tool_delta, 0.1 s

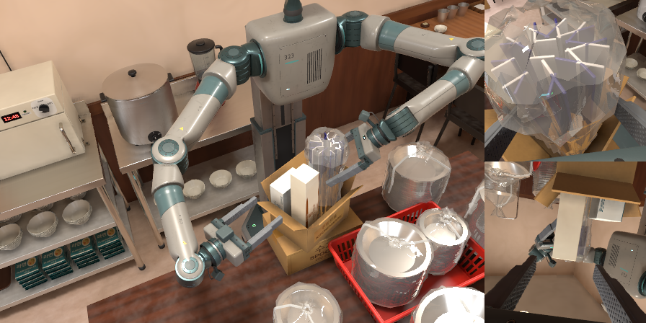R -26 844 688, 74 2 67, -67 0 74, 88. L 183 906 903, -76 65 4, 5 0 100, 128. Camera 1272, -7 69 72, 99 11 0

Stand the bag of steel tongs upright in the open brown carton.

R499501500 L501502449500499500501
